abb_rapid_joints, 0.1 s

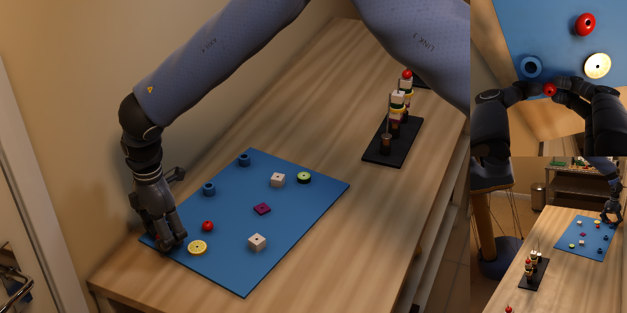R joints -45 129 -1 86 -38 29 -6, 694 -782 13, 0 -1 -100, -54 84 -1, 14, tips 0 -21 159, 15 16 161, -15 16 161. Torso joints 672. Base. Camera 545 177 897, -3 -81 -58, -99 9 -8
MoveAbsJ [-45.2,128.6,-0.8,85.6,-38.5,28.5,-6.2], vmax, fine, tool0;
g_MoveTo 14.5;
Set_thumb [0.0,-20.8,159.5];
Set_index [15.2,16.3,160.8];
Set_middle [-15.2,16.0,160.8];
Set_torso [672.1];
Set_base [0.0,0.0,0.0];

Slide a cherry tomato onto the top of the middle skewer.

g_MoveTo 13.9;
Set_thumb [0.0,-20.0,157.9];
Set_index [15.2,14.9,159.3];
Set_middle [-15.2,15.0,159.3];
Set_base [0.0,-0.1,0.0];
